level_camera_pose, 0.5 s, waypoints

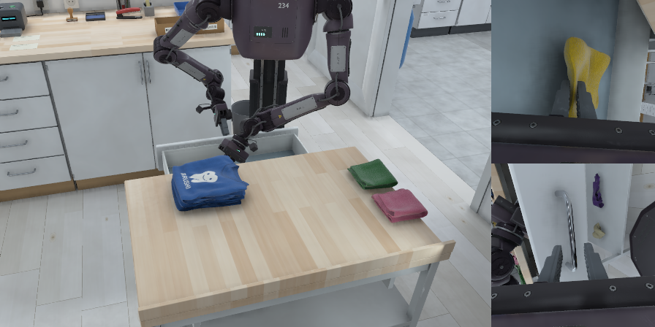R -68 988 1661, 25 50 -83, -14 86 48, 30. L -81 1008 1409, -53 65 -54, -68 -71 -20, 9. Base. Camera 1713, 1 56 83, 100 -2 0
R483747665525550417486586548030 L480752602447565446432429480009 B500500500

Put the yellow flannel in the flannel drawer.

R483747665524550417487587548030 L478751602447566446432430480038
